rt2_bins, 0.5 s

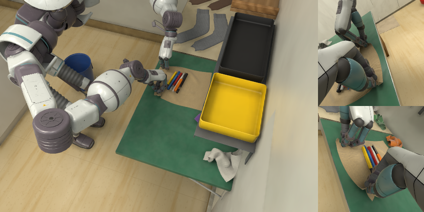R 633 -1 825, 4 4 -100, 74 67 5, 0, tips 18 51 154, 30 61 154, 4 59 153. L 621 164 822, 2 -3 -100, -16 99 -3, 0, tips 20 -50 154, 30 -62 155, 6 -60 154. Base. Camera 931 -805 1918, -19 53 -83, 95 32 -1

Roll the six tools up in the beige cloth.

0 128 128 128 128 128 128 255 128 128 128 128 128 128 128 128 128 128 128 126 128 128 128 255 130 114 120 127 138 122 128 133 125 128 128 128
